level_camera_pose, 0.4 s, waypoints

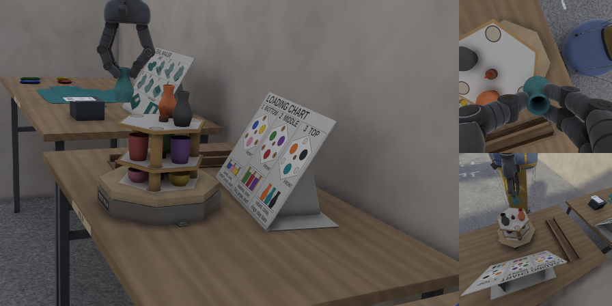R -244 171 1414, -1 100 0, -100 -1 4, 16, tips 0 -19 176, 15 19 178, -15 19 178. Base. Camera 507, 2 25 97, 100 -7 0
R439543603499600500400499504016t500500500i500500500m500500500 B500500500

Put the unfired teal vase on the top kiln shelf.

R450546594499600500400499504001t500510496i500493498m500493498
